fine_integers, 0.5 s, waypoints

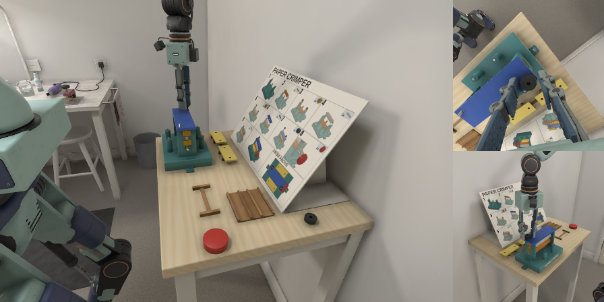R 407 289 156, 0 0 -100, 42 91 0, 36. Base. Camera 329 -490 399, 25 84 -49, 96 -27 2
40743,28912,15648,6803,30627,30,3573,0,0,0

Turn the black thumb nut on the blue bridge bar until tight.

40766,28880,15624,-11237,29349,-7,3577,-42,-32,0
